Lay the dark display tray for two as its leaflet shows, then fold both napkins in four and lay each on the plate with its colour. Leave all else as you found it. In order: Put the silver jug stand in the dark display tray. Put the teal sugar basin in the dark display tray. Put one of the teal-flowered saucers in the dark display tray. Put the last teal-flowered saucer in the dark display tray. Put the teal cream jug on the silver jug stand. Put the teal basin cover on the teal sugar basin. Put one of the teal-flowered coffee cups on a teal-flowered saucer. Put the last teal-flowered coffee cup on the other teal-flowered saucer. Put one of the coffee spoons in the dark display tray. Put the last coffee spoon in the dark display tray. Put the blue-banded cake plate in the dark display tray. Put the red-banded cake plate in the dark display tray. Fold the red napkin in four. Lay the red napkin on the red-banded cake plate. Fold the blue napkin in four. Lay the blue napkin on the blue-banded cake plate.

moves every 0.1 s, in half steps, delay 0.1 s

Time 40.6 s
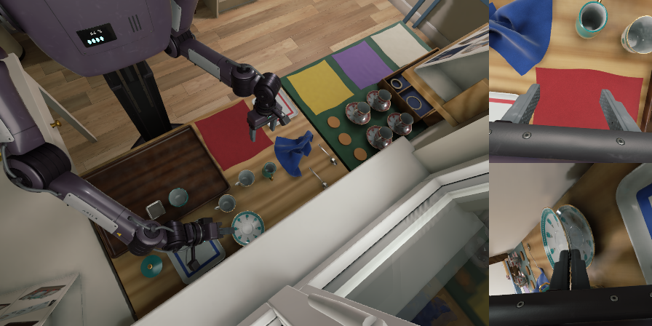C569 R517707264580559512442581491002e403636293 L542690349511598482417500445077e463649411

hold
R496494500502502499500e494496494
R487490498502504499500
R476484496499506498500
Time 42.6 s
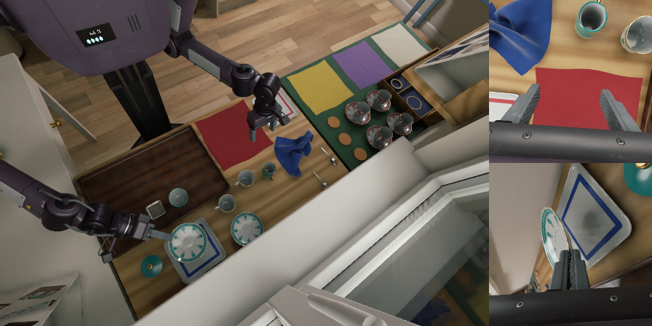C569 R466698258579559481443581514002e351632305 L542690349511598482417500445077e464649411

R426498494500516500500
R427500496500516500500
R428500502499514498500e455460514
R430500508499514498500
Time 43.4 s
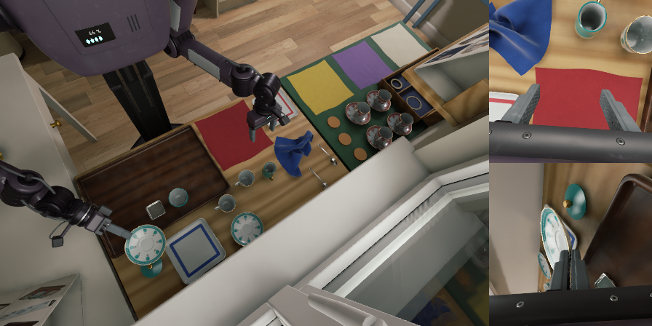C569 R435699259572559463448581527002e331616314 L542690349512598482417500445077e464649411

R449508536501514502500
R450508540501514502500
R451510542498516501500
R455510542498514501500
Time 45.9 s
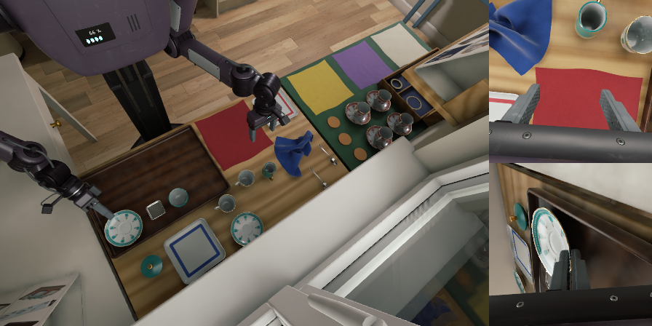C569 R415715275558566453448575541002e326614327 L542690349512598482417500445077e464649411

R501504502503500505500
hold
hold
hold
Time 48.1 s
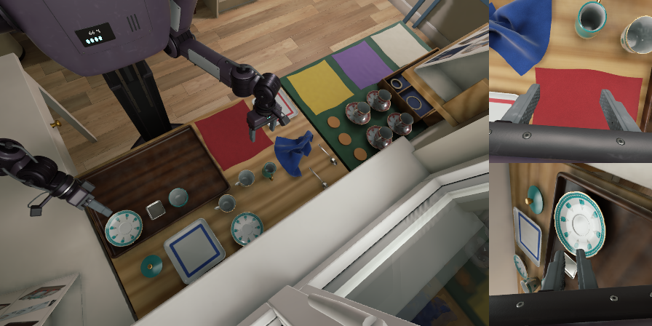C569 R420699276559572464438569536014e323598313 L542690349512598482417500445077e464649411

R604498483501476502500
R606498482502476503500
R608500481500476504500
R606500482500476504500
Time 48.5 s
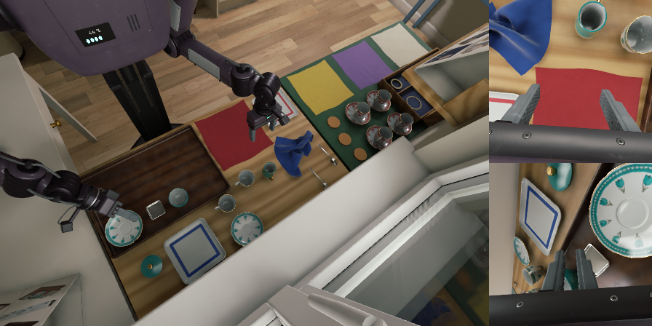C569 R442698271563574475431568526014e332617312 L542690349512598482417500445077e464649411

R604498483501474502500
R604498483501474502500
R604498483501476502500
R604498483502476503500
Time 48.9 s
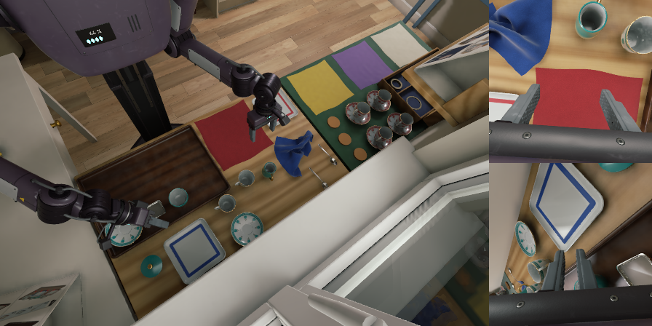C569 R465699267565575488426566512014e352632305 L542690349512598482417500445077e464649411

R604500483500476504500
R601504485499478503500
R593514490501480502500
R583524498501484502500
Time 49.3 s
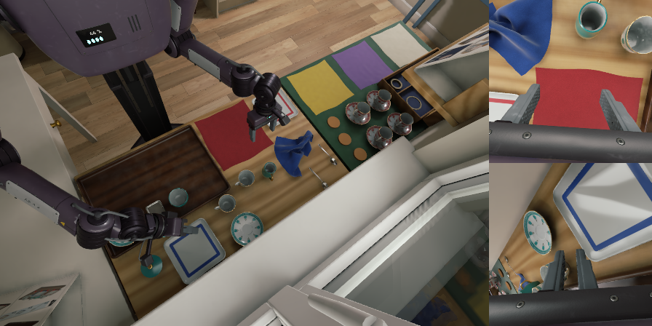C569 R489699263564576500424564499014e376637296 L542690349512598482417500445077e464649411

R576534505500488500500e593490483
R570540506500490500500
R558540507498492501500
R546538507497494499500
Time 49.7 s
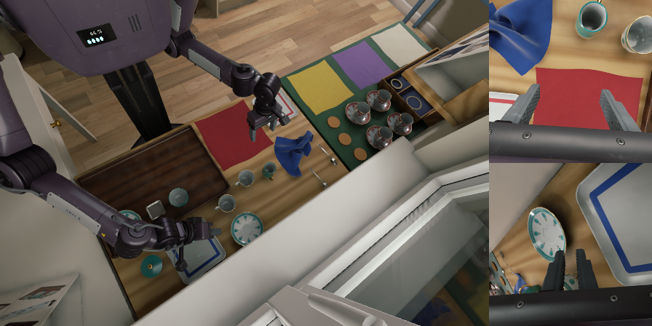C569 R506707263564577508424564491014e397636292 L542690349512598482417500445077e463649411

R532530506499498498500
R519520505
R506510501
R498502501
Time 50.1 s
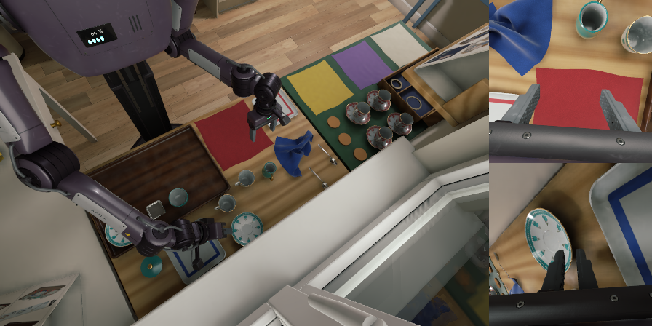C569 R515714264564577509424564489014e409634293 L542690349511598482417500445077e463649411

hold
hold
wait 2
R502502503
R507508503
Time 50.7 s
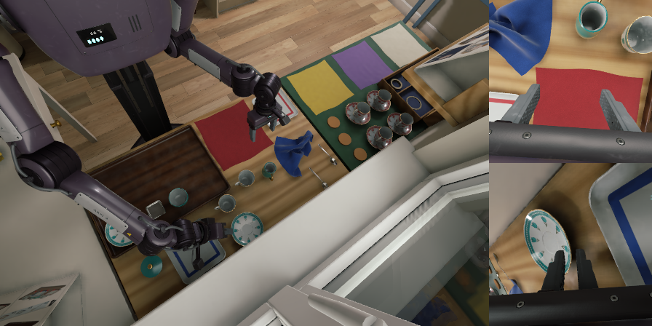C569 R515714264564577509424564489014e409634293 L542690349511598482417500445077e463649411

R510510505
R510510505
R509510504
R507508503
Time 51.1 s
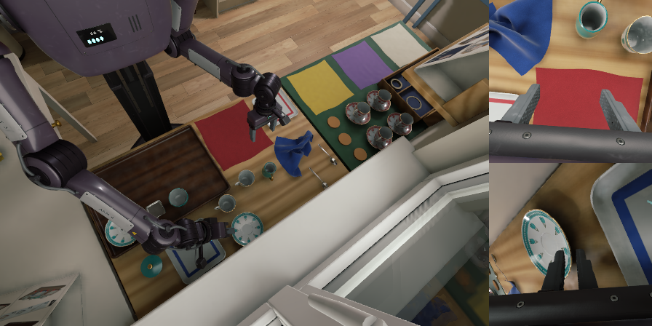C569 R517717264564577509424564489014e413633294 L542690349511598482417500445077e463649411

R502504503
hold
hold
hold
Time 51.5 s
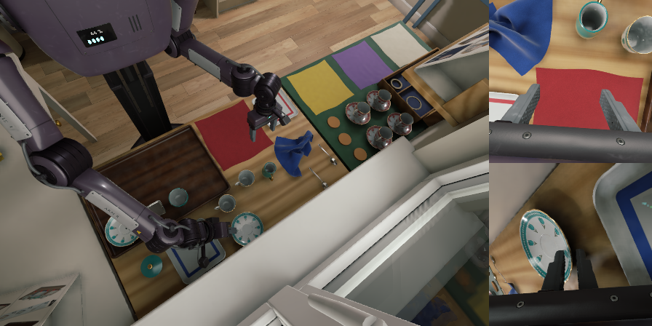C569 R518718265564577509424564489014e416632294 L542690349511598482417500445077e463649411

hold
hold
R497496499
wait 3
R497498502500500500486
hold
hold
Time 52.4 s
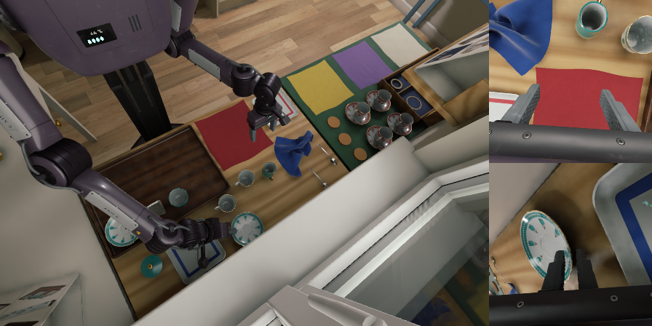C569 R518718264564577509424564489014e416632294 L542690349511598482417500445077e463649411

hold
hold
hold
hold
hold
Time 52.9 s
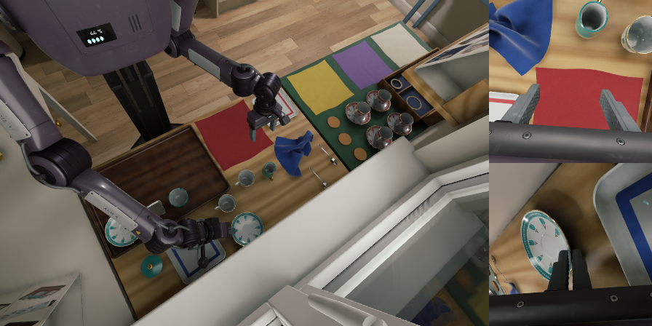C569 R518718265564576509424565489004e416632294 L542690349511598482417500445077e463649411

R498494501502500499500
R498490501502500496500
R497488502501500494500
R497488502500500493500
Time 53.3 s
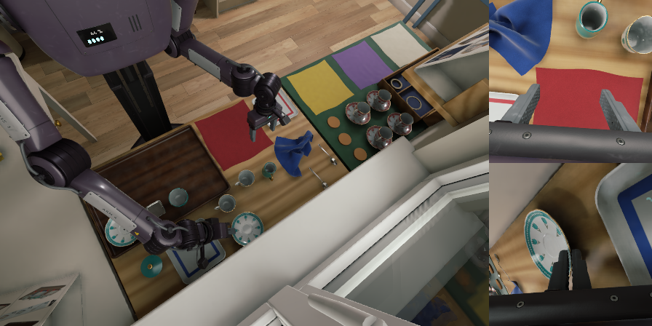C569 R518717264566575510426566490004e415632294 L542690349511598482417500445077e463649411

R497488502500498493500
R497486502500498493500
R499482503502500492500
R498480501502500492500
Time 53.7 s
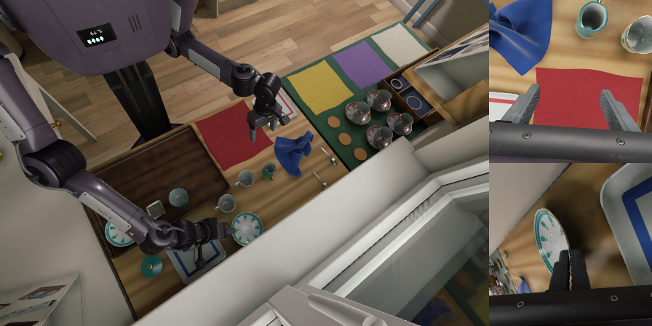C569 R518714265570571511430571489002e412634294 L542690349511598482417500445077e463649411

R498476501501500490500
R498476501502500487500
R501476502502500487500
R498476501502500487500
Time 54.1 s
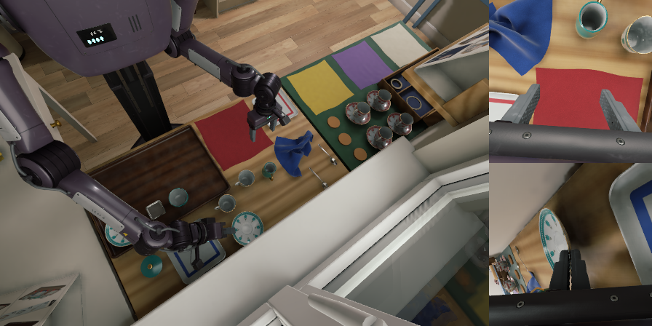C569 R518710264575565512436576491002e408635294 L542690349511598482417500445077e463649411

R498480501503500489500
R499482503502500492500
R499488503500500496500
hold
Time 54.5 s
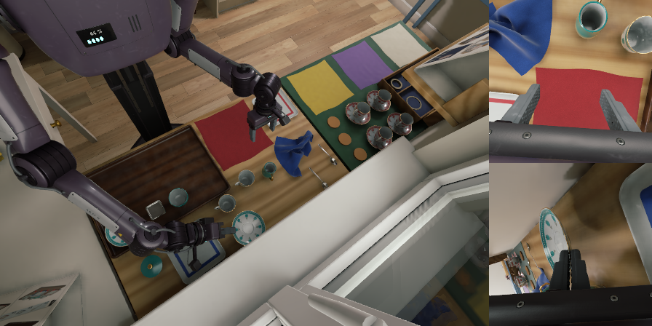C569 R518706265579560512441580492002e405637295 L542690349511598482417500445077e463649411

hold
hold
R497492502501502497500
R496484505501504497500
R493474507500506500500
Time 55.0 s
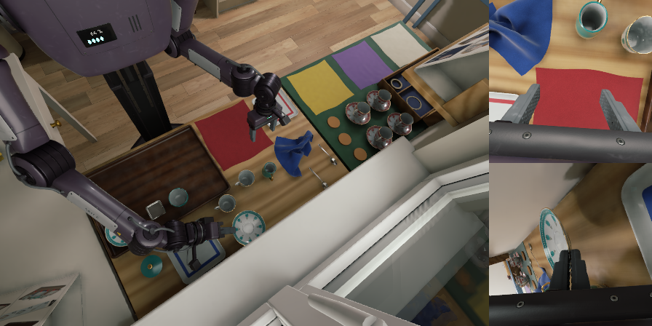C569 R518705265580559512442581492002e404637295 L542690349511598482417500445077e463649411

R490466511500508500500
R488462515499508498500e462510507
R486462520501510497500
R479470527501514497500
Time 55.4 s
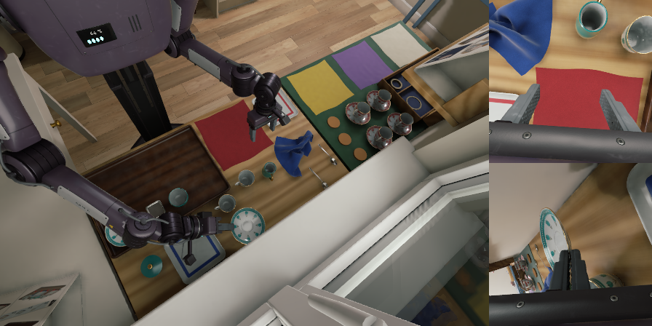C569 R516698267581559506441581495002e396640297 L542690349511598482417500445077e463649411

R474480537499516498500
R465488547499518498500
R459494556500520500500
R457498559500522500500
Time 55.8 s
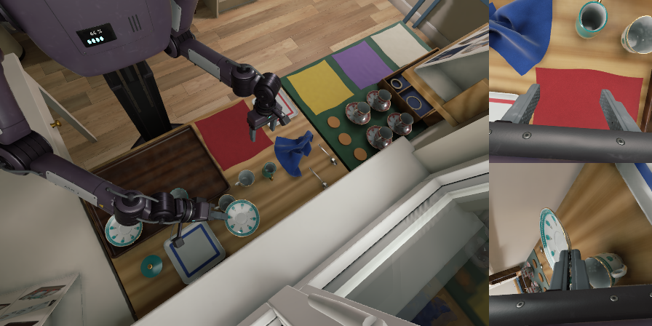C569 R510695276581559496441581503002e385644305 L542690349511598482417500445077e463649411

R458498558499522498500
R458500558499522498500e447506551
R457500557502522499500e450502549
R457500557500522500500e457500552
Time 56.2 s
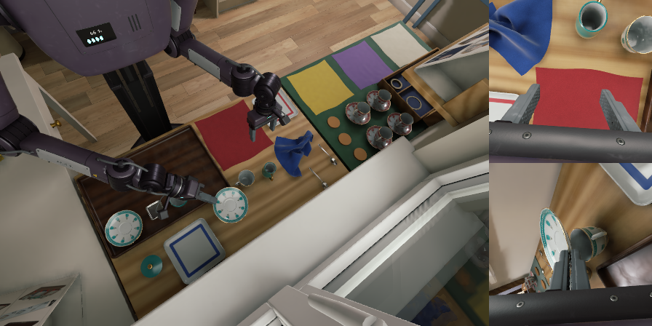C569 R500694288579559482443581513002e372647317 L542690349511598482417500445077e464649411

R456500558500522500500e461500555
R457498559499522498500e466498556
R458500558499522498500e472496554
R459502556500522500500e481496554
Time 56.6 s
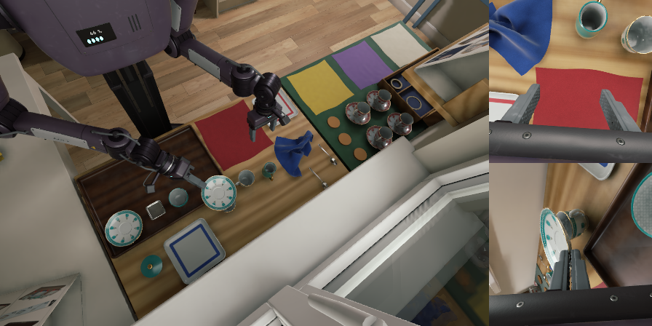C569 R491694301575559470446581523002e362647329 L542690349511598482417500445077e464649411

R461506552500522500500e487498552
R468514548500520500500
R474520542500518500500
R477526535499518503500
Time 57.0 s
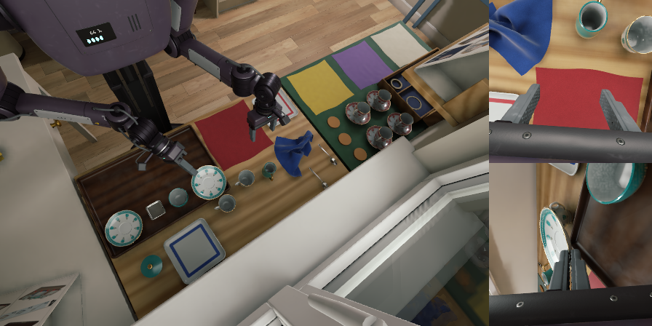C569 R483697312569559459450581531002e359646340 L542690349511598482417500445077e464649411

R480530529499516503500
R488532522500510500500
R493532511
R496534505
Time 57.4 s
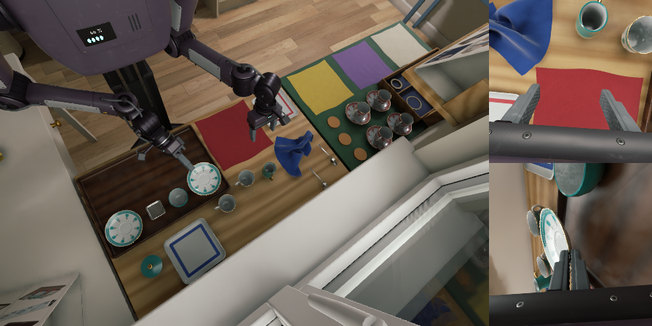C569 R480704317564560452452580536002e361646349 L542690349511598482417500445077e464649411

R498532501
R498524501
R498516501
R498508501500500500500
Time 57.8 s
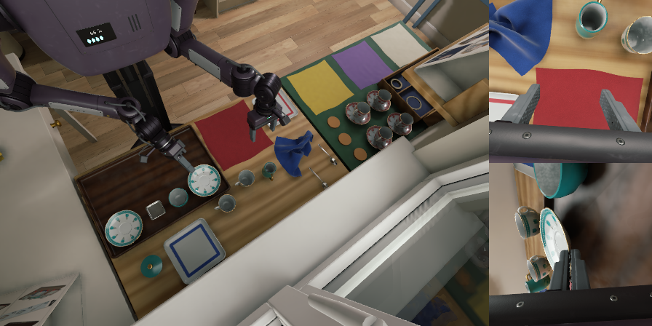C569 R480710317564560452452580536002e362647349 L542690349511598482417500445077e464649411

hold
hold
hold
R500504500500500500500
R501510502501500502500
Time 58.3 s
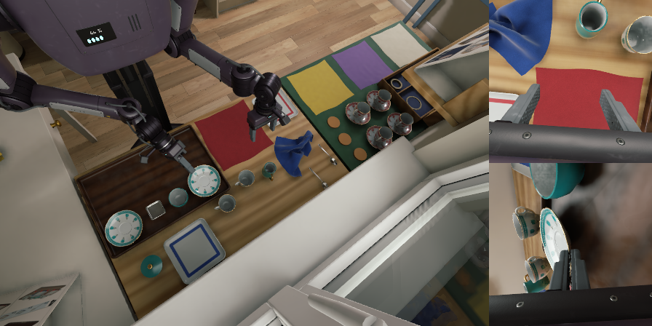C569 R480711317564560452452580536002e363647349 L542690349511598482417500445077e464649411

R501512502502500503500
R501510502502500503500
R500508500502500503500
R498506501503500505500
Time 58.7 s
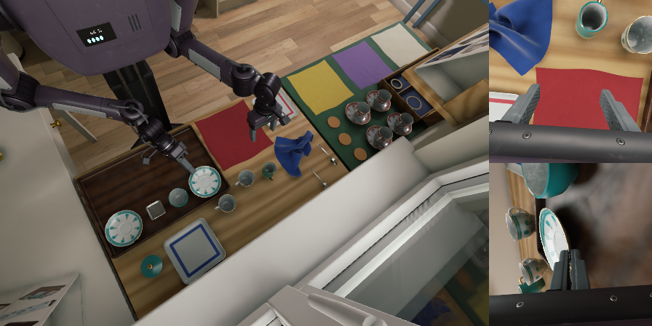C569 R480714317563562453450578537002e364647350 L542690349511598482417500445077e464649411

R497506499503500505500e504502491
R497506499503500505500
R497508499504500507500
R498506501506500506500
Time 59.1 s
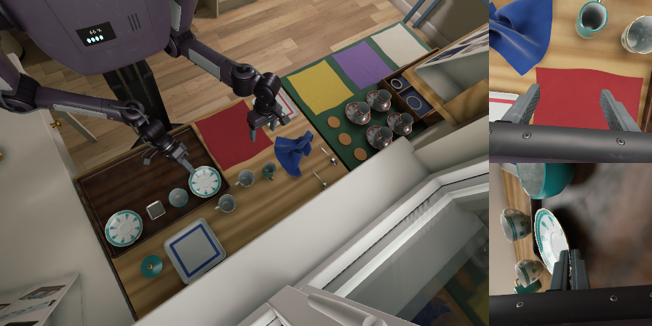C569 R480715317561565455448576539002e365648348 L542690349511598482417500445077e464649411

R498506501506500506500
R498506501504500507500
R500506500503500505500
R500504500503500505500
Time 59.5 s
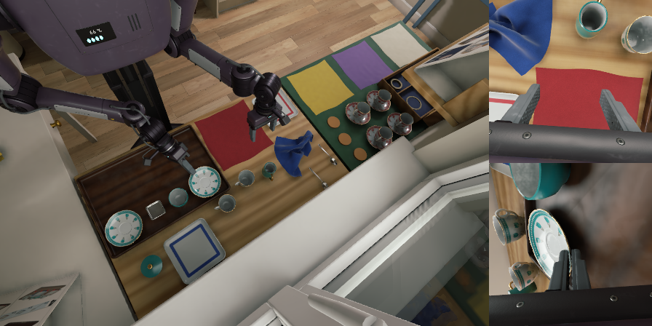C569 R480716317558569457445572541003e366648348 L542690349511598482417500445077e464649411

hold
hold
R500502500503500501510
R500502500503500501509
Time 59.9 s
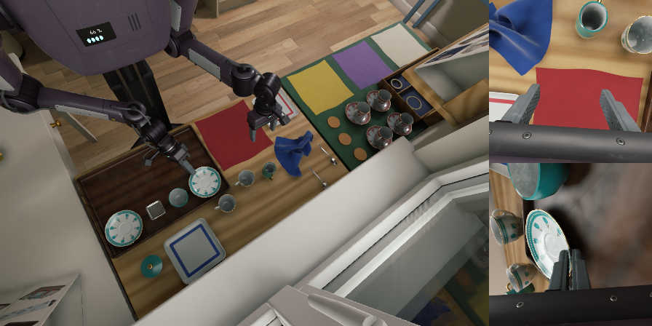C569 R480716317557570457443571542003e366648349 L542690349511598482417500445077e464649411

R500500500
R500500500500500500500
hold
hold
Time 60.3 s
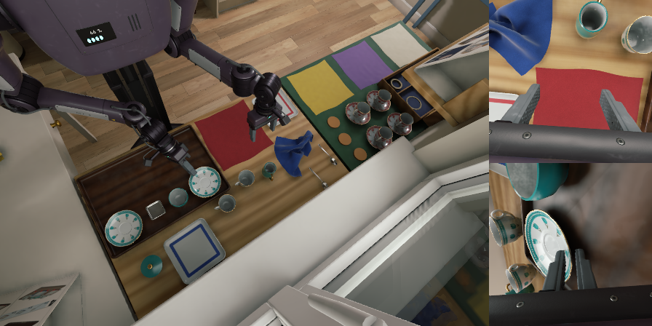C569 R480717317557571458443571542012e366648349 L542690349511598482417500445077e464649411

hold
hold
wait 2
R491492505
R486482511
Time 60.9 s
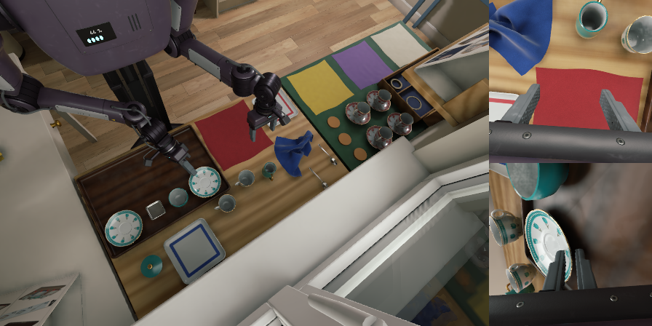C569 R480716317557571458443571542012e366648349 L542690349511598482417500445077e464649411

R482474513500498500500
R484468512501496502504
R491452505503490505500
R498436501504484507507
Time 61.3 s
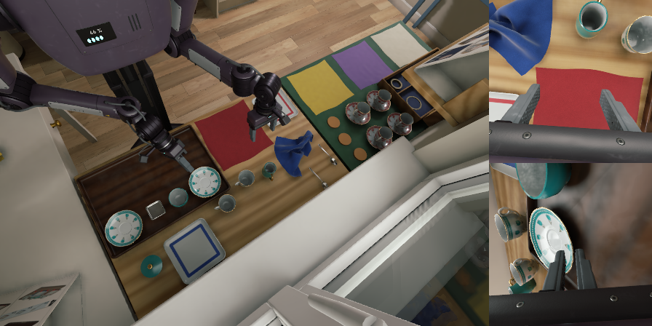C569 R477711319557571459442570542012e362647349 L542690349511598482417500445077e464649411

R500430496505480509500e479494470
R495434489505478509500e481494465
R490448473500476512500
R484466458498472515503
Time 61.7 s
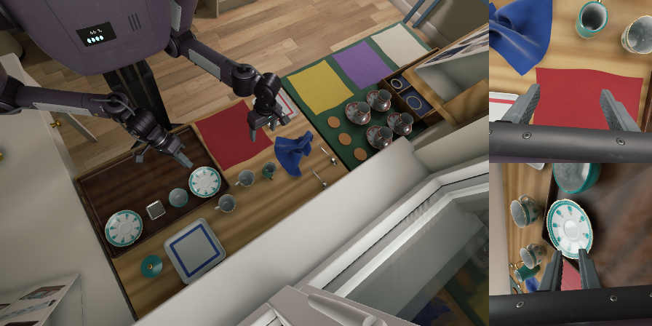C569 R477697318558576470433565535019e358645344 L542690349511598482417500445077e464649411

R479484447496468517500
R474494439494468518500
R472498435494468518500
R471498438496468517503e542518519
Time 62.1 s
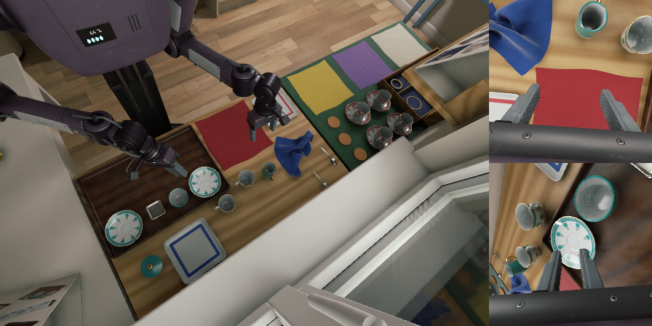C569 R472692307553582480419557516022e355644339 L542690349511598482417500445077e464649411

R470500439496468517500e563526511
R471500438494468518500
R472500440495468519500
R474498439497466518503e584520449
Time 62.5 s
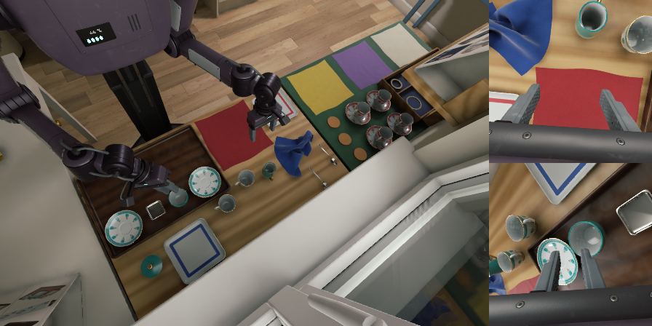C569 R466692292546588488411546494025e367649341 L542690349511598482417500445077e464649411

R476498437496466517500e542500397
R476496437494466518500e483468339
R470498436494468518500e458440324
R465500432495468519503e468426348
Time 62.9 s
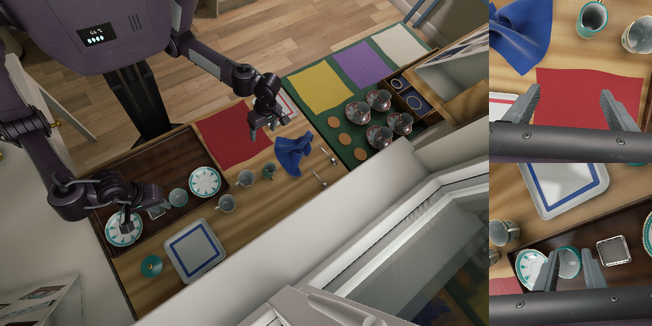C569 R461692278537593494411534470028e374648320 L542690349511598482417500445077e464649411

R467500436495468519500e489428382
R473502437496468517500e500434408
R479508443494470513500e503444432
R483512445492472510500e505452447
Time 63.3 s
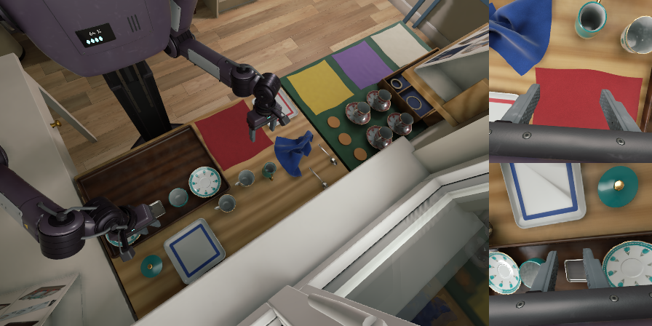C569 R454692263525597498417520448031e370633293 L542690349512598482417500445077e463649411

R486518447491472508500e506458456
R490524445488472507500e510464463
R491526447488472507500e515476474
R493526450490472506500
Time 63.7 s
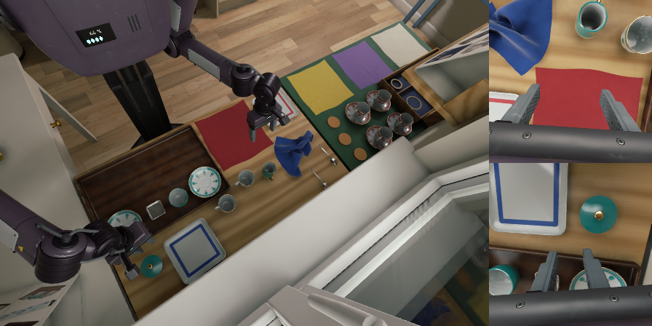C569 R451697250518598496429510430031e371624283 L542690349512598482417500445077e463649411

R495524454491476505500
R494520459490478504503
R496514470492484502500
R497508483495490503500
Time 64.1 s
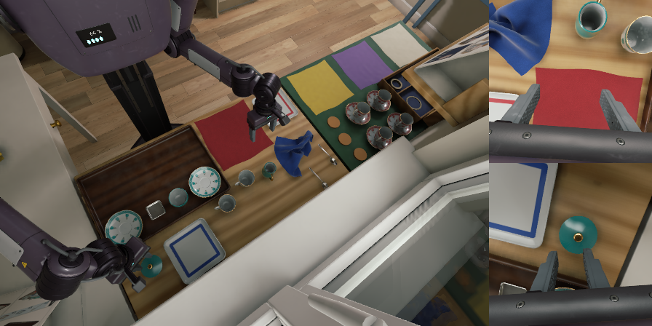C569 R449702240515599492444502417031e374622280 L542690349512598482417500445077e463649411

R499502494
R500500500
hold
hold
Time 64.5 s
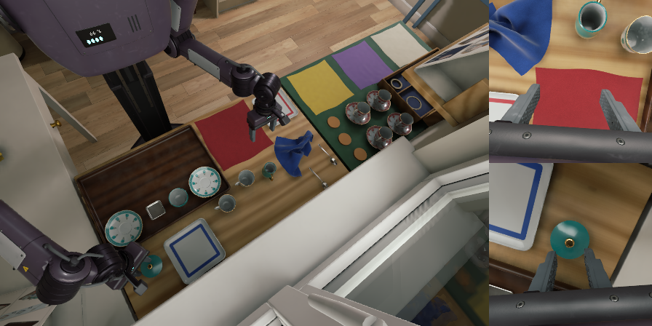C569 R449704237514599491448500415034e375621280 L542690349512598482417500445077e463649411

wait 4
R502498503
hold
hold
R499498503
hold
hold
L503498498
